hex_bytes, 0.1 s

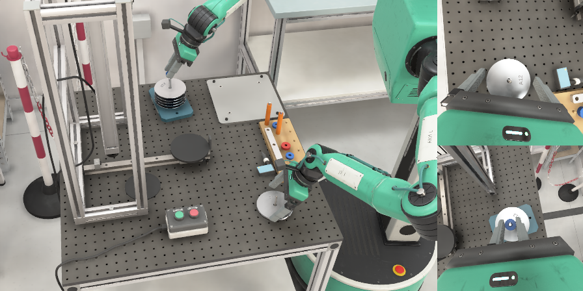R -113 1092 1407, -49 86 -10, -20 0 98, 25. L 207 1204 976, -50 86 3, 6 0 100, 110. Base. Camera 1231, 3 71 70, 100 -4 0

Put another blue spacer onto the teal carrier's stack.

7B1804893800800800D587FA7F8809800800800000800800800
